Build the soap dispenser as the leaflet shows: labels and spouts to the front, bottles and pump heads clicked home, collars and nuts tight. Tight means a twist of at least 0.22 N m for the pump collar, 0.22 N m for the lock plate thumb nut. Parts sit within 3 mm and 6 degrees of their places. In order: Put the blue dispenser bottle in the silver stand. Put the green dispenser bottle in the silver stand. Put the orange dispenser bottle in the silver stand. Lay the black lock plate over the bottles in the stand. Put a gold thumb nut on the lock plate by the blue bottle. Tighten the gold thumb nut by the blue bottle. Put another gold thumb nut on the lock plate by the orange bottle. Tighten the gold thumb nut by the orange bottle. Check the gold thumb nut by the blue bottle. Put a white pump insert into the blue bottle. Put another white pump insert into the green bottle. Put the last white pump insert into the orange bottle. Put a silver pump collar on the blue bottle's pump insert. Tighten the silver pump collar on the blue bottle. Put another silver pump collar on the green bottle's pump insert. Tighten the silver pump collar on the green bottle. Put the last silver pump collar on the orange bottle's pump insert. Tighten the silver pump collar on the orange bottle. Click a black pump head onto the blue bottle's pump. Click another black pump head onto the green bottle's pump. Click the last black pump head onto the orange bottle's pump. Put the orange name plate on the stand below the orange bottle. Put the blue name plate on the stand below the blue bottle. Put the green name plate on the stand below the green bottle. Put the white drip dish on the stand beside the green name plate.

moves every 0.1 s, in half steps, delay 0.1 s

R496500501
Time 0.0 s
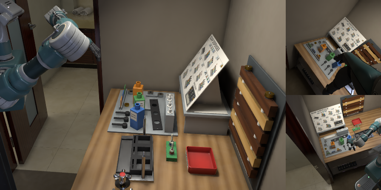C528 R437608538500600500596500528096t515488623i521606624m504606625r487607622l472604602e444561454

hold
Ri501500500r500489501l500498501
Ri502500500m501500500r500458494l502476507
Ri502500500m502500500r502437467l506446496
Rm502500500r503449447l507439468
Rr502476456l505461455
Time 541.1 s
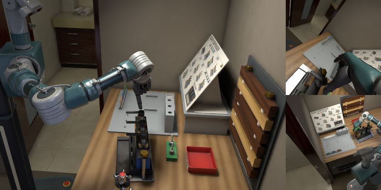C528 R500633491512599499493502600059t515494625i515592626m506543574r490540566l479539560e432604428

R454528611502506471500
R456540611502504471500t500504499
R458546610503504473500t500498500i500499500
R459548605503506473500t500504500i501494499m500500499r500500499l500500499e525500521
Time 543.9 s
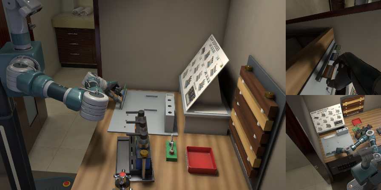C528 R474675566570571495508500600030t515515625i515577625m506544573r490540565l479539559e458627465

Ri500494500m500500497r500500497l500500498
Rm500500497r500500497l500500498
Rm500500497l500501498
hold
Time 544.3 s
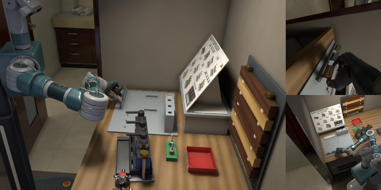C528 R474675566570571494508500600030t515515624i515577625m506544569r490540561l479539555e458627464

Rm500500498r500501499
R498492501
R498484501
R496480501
R496478501
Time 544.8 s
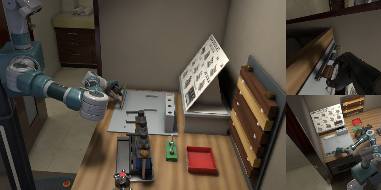C528 R474674566570571494508500600030t515515624i515576625m506544566r490541560l479540554e458626464

R501466497
R507454491e499464485
R518446470e489450459
R531442446500498500500
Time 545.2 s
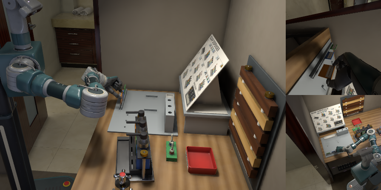C528 R475667564570571494508500600030t515515624i515576625m506544566r490541560l479540554e458621463

R540438425500496500500
R544436413500494500500
R541436405
R533438402500496500500
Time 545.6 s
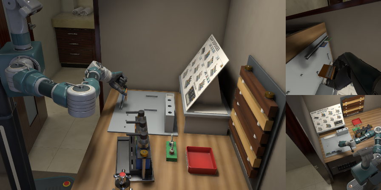C528 R483654549570571496505500600030t515515624i515576625m506544566r490541560l479540554e448611445

R524438401500496500500
R517440397500496500500
R510442396498494501500
R500444393498494501500
